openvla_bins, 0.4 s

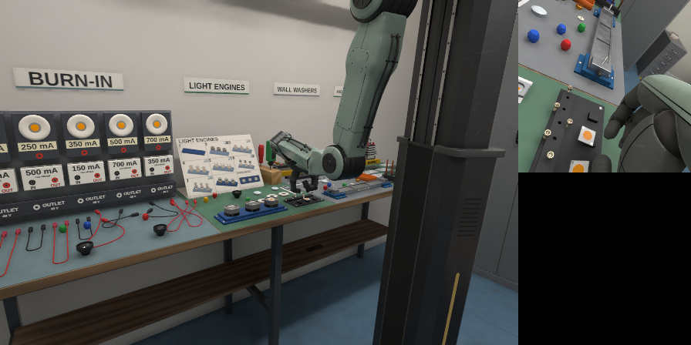R 189 89 1249, -3 95 30, 95 -7 30, 12, tips 22 34 129, 24 78 131, 8 52 89, -13 48 80. Base. Camera 1233, 2 -97 -24

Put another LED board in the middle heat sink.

144 141 141 118 135 126 27 128 128 128 128 128 128 128 128 128 128 128 128 128 128 128
